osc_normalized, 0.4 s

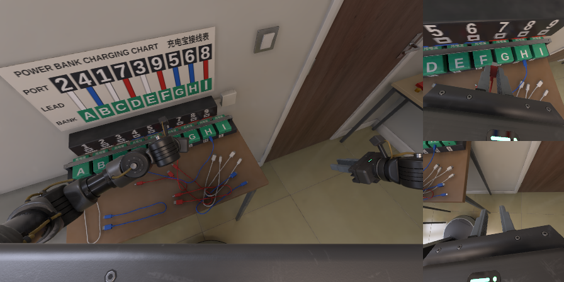R 425 -443 173, 51 35 -79, 57 -82 0, 27. L 538 134 151, 67 0 -74, 0 -100 0, 16. Base. Head 0 56. Camera 121 0 770, 56 0 -83, 0 -100 0

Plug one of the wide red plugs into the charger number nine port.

[0.000, 0.000, 0.000, 0.000, 0.000, 0.000, 0.51, 0.258, -0.465, 0.127, 0.001, -0.001, 0.335, 1.00, 0.000, 0.000, 0.000, 0.000, 0.000]
